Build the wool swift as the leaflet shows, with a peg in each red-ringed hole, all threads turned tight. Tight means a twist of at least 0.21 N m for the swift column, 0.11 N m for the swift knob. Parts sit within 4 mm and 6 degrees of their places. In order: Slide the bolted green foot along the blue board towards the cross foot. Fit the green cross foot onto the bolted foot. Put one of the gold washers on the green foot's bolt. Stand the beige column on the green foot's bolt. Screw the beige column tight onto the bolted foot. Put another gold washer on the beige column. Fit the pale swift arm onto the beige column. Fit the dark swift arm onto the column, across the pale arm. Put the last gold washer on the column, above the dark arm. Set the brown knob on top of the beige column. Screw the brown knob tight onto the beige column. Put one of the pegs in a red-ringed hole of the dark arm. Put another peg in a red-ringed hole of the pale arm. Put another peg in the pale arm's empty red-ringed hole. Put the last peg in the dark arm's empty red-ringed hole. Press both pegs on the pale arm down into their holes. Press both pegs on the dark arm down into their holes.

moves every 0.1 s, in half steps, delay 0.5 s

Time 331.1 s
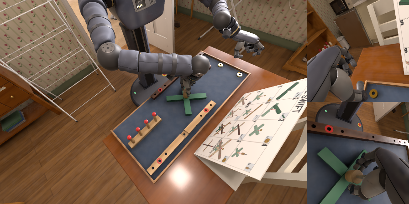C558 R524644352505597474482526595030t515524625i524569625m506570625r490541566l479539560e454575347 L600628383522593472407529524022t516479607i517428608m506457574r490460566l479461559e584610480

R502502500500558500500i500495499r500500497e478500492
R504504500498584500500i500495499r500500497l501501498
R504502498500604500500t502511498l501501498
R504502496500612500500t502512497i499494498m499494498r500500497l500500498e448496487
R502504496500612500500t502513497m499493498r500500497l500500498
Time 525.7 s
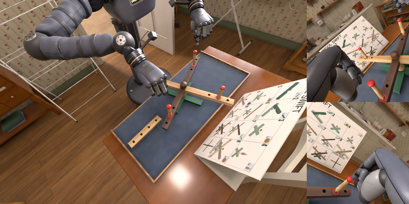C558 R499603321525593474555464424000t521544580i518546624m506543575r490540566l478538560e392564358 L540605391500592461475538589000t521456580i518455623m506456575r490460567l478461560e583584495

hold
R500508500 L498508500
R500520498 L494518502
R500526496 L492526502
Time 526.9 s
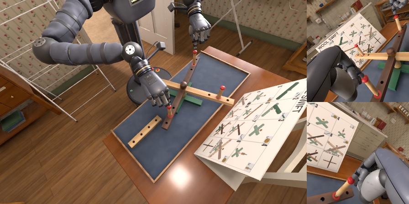C558 R500611316527592472541463417000t521544580i518547624m506543575r490540566l478538560e396567357 L538611391499592461474537589000t521456580i518455623m506456575r490460567l478461560e581587496

R500518500 L502516500i499496501
R500520498i499502501 L502520500i499496501
R500520498 L502522500502500500500i499496501
R500522498 L502522498
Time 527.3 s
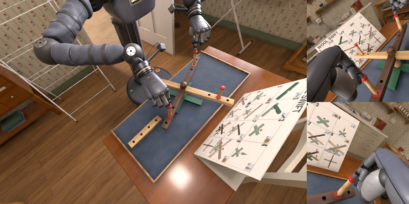C558 R500612317527592472541463417000t521544580i518548625m506543575r490540566l478538560e397568357 L539612391499592461474537589000t521456580i518455623m506456575r490460567l478461560e581588497

R500524498 L502522498
R500524500i500498499 L500522498
R500524500 L500520498
R500522500i501494498 L500520498
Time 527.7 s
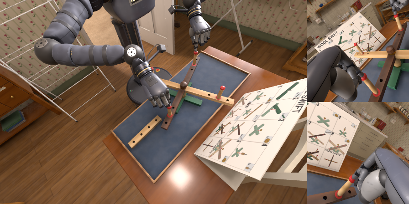C558 R500613317527592471541462417000t521544580i517548625m506543575r490540566l478538560e397569357 L539613391499592461474538589000t521456580i517453624m506456575r490460567l478461560e581588497

R500522498
Ri501491498
hold
Ri501491497
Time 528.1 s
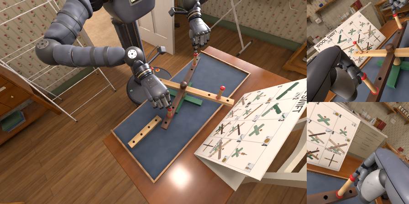C558 R500615317527592471541462417000t521544580i516553626m506543575r490540566l478538560e397570357 L539615391499592461474538589000t521456580i517452625m506456575r490460567l478461560e581589497

hold
R498522500 L502520498
R498522500
R498522500 Li500499500
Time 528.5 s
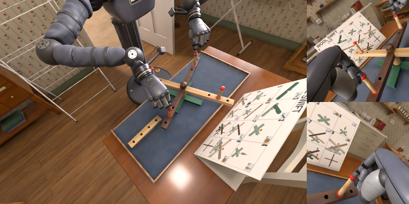C558 R500615317528592471541461417000t521544580i516553626m506543575r490540566l478538560e397570357 L539615391500592460474538589000t521456580i517451625m506456575r490460567l478461560e581589497

R498522502 L504520498
R496522502
hold
hold
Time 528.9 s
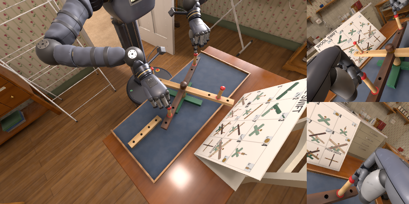C558 R500615317528592471541461417000t521544580i517546624m506543575r490540566l478538560e397570357 L539615391500592460475539589000t521456580i517451625m506456575r490460567l478461560e581589498

Ri500498499 Li500499500
hold
L504520496i500498500
R498522496 L506520496
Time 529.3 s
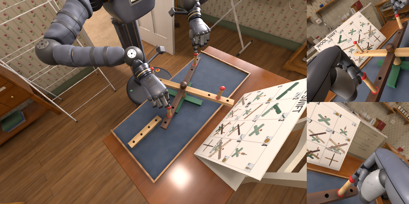C558 R500615318528592471541461417000t521544580i517547624m506543575r490540566l478538560e396570357 L539615392500592460475538589000t521456580i517451625m506456575r490460567l478461560e581589498

L506520496i499497500
R498522496 L506520496
L506520496i499497500
Li499496500
hold
R500522496
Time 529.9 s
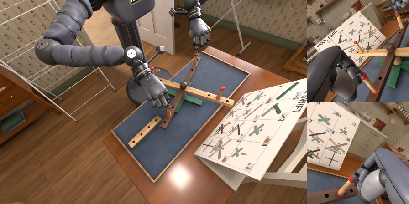C558 R499615318528592471541461417000t521544580i517546624m506543575r490540566l478538560e396570357 L540615391500592460475538589000t521456580i517451625m506456575r490460567l478461560e581589498

Li499496501
R500520496 L502518496
R500512496 L502510496
R500502496 L502498496i499496500
R500486496e500486498 L502480496i499495501
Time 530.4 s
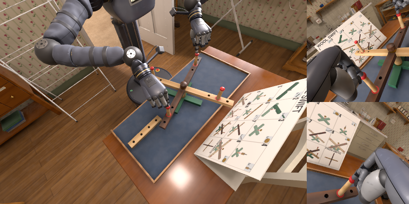C558 R499615318528592471541461417000t521543580i518545624m506543575r490540566l478538560e396570357 L540615391499592460475538589000t521456580i517450625m506456575r490460567l478461560e581589498

R500466498e496480498 L504462500
R494446500498500502500e496474498 L520456514504498492500i500499500
R484440502498500504500e486476502 L541462529506498486500i500502500
R460442497498502506500e466476511 L563476543508498486500
R440450493496502508500 L577488551508496486500
